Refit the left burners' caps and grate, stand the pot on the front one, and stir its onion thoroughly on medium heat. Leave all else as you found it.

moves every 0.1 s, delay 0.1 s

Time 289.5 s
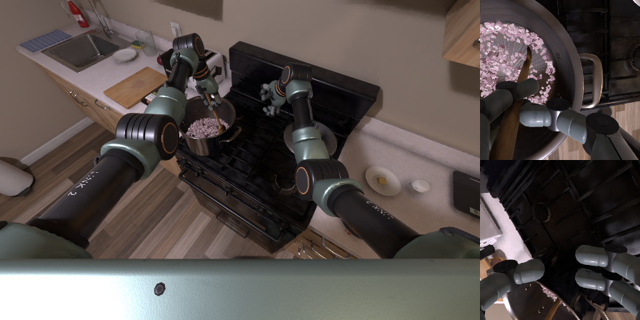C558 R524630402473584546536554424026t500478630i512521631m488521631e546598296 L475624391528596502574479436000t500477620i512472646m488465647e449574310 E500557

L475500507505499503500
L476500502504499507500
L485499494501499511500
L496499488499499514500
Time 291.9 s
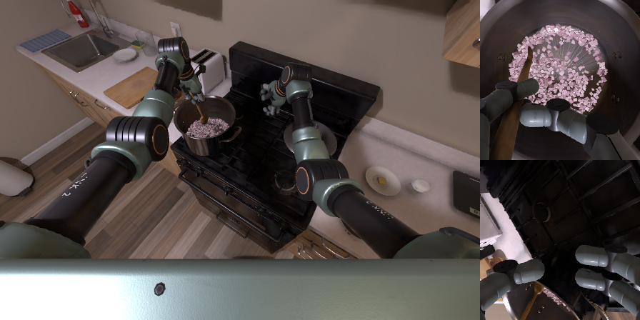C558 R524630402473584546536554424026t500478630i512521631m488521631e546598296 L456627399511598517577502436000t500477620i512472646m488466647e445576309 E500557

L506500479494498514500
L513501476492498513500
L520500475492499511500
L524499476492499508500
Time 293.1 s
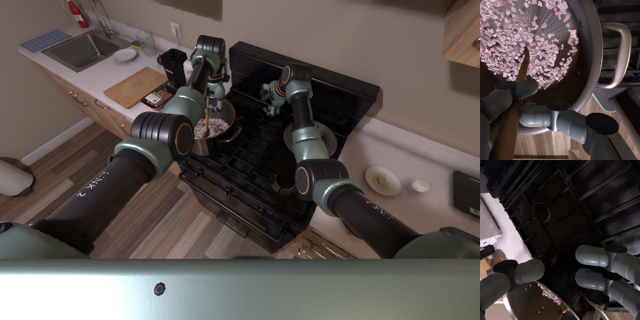C558 R524630402473584546536554424026t500478630i512521631m488521631e545598296 L473626385494600497578503437000t500477620i512472646m488466647e458572308 E500557

hold
hold
hold
hold
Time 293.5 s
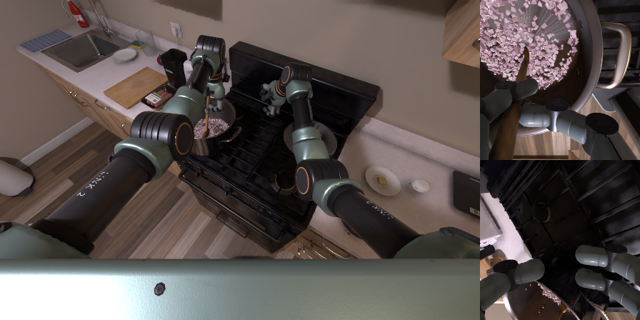C558 R524630402473584546536554424026t500478630i512521631m488521631e545598296 L473626385494600497578503437000t500477620i512472646m488466647e458572308 E500557

hold
hold
hold
hold
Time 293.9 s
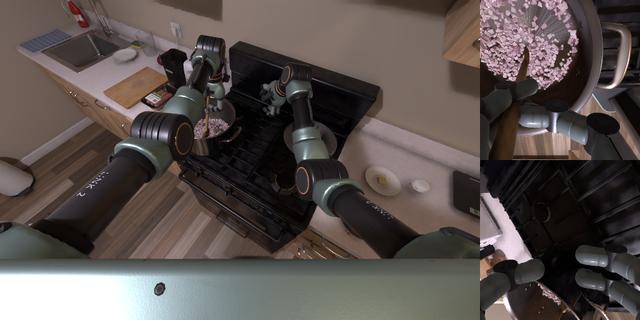C558 R524630402473584546536554424026t500478630i512521631m488521631e546598296 L473626385494600497578503437000t500476619i512472646m488466647e458572308 E500557

hold
hold
hold
hold
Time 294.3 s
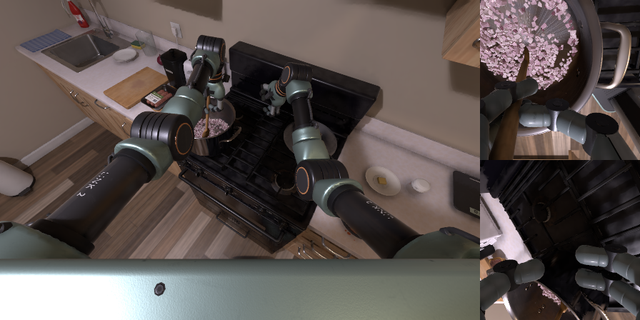C558 R524630402473584546536554424026t500478630i512521631m488521631e545598296 L473626385494600497578503437000t500477620i512472646m488466647e458572308 E500557

hold
hold
hold
hold
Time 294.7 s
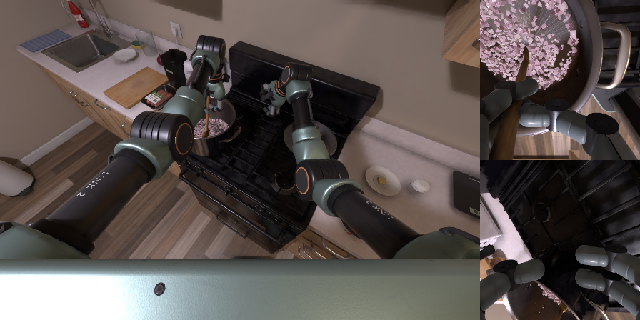C558 R524630402473584546536554424026t500478630i512521631m488521631e545598296 L473626385494600497578503437000t500477620i512471646m488466647e458572308 E500557

hold
hold
hold
hold
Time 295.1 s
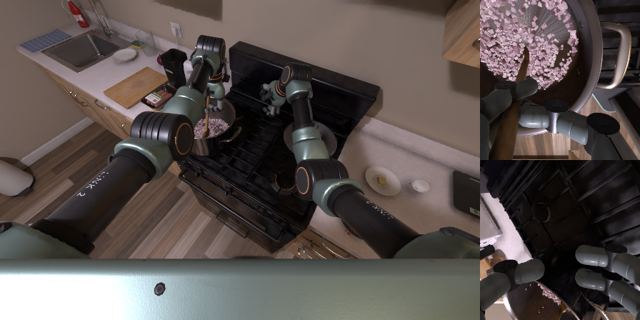C558 R524630402473584546536554424026t500478630i512521631m488521631e545598296 L473626385494600497578503437000t500476619i512471646m488466647e458572308 E500557

hold
hold
hold
hold
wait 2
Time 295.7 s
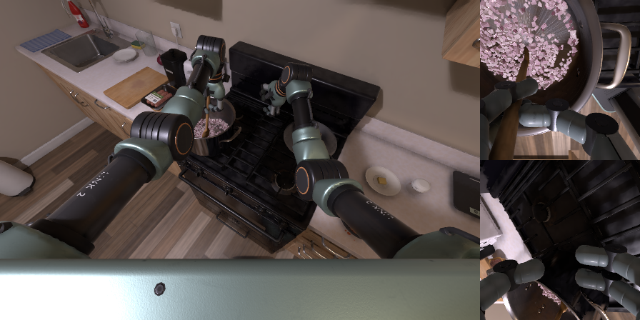C558 R524630402473584546536554424026t500478630i512521631m488521631e545598296 L473626385494600497578503437000t500477620i512472646m488466647e458572308 E500557

hold
hold
hold
hold
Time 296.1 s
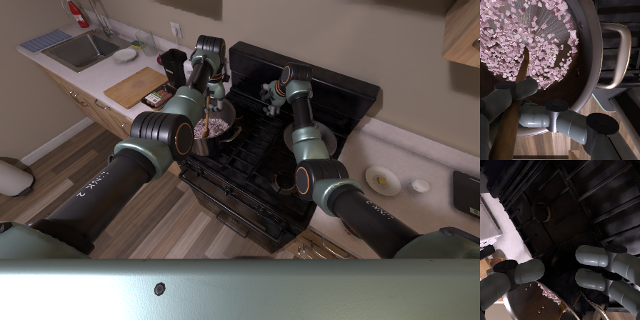C558 R524630402473584546536554424026t500478630i512521631m488521631e545598296 L473626385494600497578503437000t500476619i512471646m488466647e458572308 E500557

hold
hold
hold
hold
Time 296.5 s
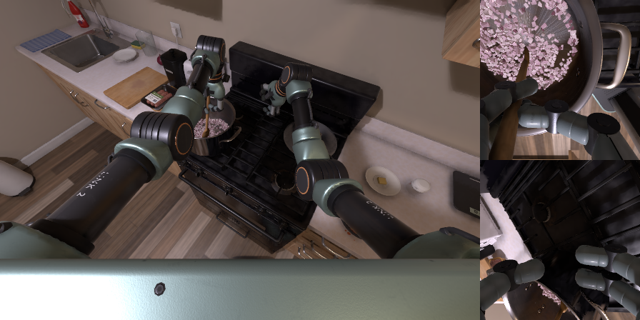C558 R524630402473584546536554424026t500478630i512521631m488521631e545598296 L473626385494600497578503437000t500477619i512472646m488466647e458572308 E500557

hold
hold
hold
hold
hold
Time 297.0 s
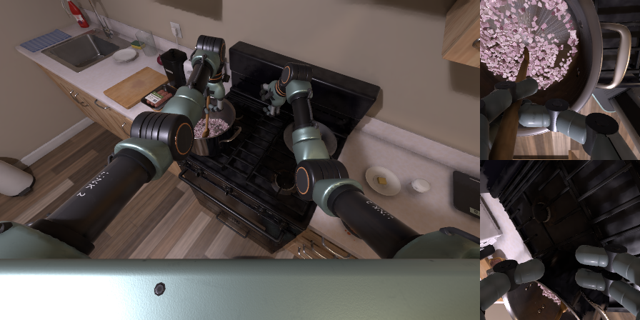C558 R524630402473584546536554424026t500478630i512521631m488521631e545598296 L473626385494600497578503437000t500477620i512471646m488466647e458572308 E500557

hold
hold
hold
hold
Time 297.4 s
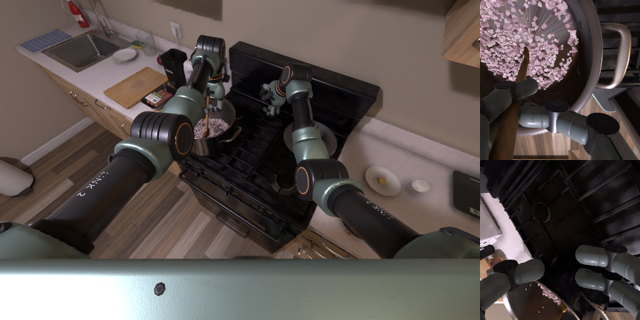C558 R524630402473584546536554424026t500478630i512521631m488521631e545598296 L473626385494600497578503437000t500476619i512471646m488466647e458572308 E500557

hold
hold
hold
L496496502502500493500
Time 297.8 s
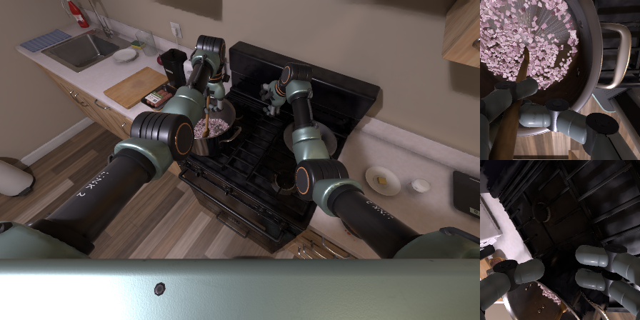C558 R524630402473584546536554424026t500478630i512521631m488521631e545598296 L473626385494600497578503437000t500477620i512472646m488466647e458572308 E500557

L490493508504499486500
L475494513506499483500
L464495515506498483500
L462499513505497488500
